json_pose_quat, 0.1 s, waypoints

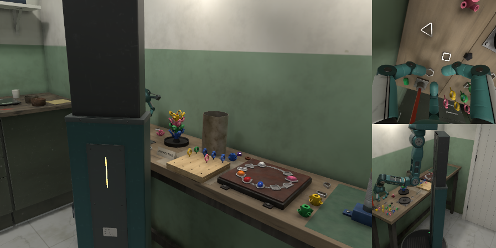R 406 17 900, -1 -1 -100, -70 71 1, 35, tips 0 -26 136, 22 13 136, -22 13 136. Base. Camera -918 -278 1254, 96 5 -27, 6 -100 3
{"arm": {"position": [0.406, 0.017, 0.900], "rotation": [0.008, 0.379, -0.925, 0.000], "gripper": 0.035, "thumb": [0.000, -0.026, 0.136], "index": [0.022, 0.013, 0.136], "middle": [-0.022, 0.013, 0.136]}, "base": [0.000, 0.000, 0.000]}

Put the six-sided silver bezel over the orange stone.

{"arm": {"position": [0.420, 0.037, 0.880], "rotation": [-0.003, 0.410, -0.912, -0.002], "thumb": [0.000, -0.025, 0.136], "middle": [-0.021, 0.012, 0.136]}, "base": [-0.001, 0.000, 0.000]}
